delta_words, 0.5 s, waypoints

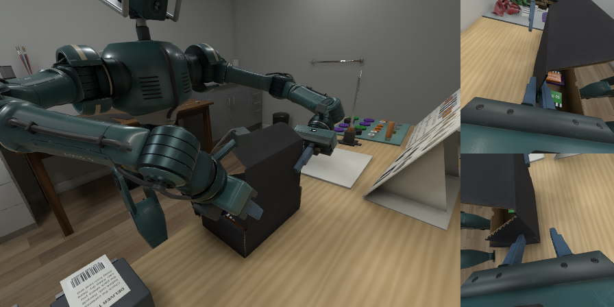R 12 267 343, 43 76 49, 74 0 -67, 50. L 151 270 498, -62 51 -60, -69 0 72, 7. Base. Camera 1224, -2 41 91, 100 5 0

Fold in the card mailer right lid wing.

R right 42 down 1 away 38 tipaway 15 ccw 3 tipright 12 close 50 L left 1 near 3 ccw 1 close 7 B500500500
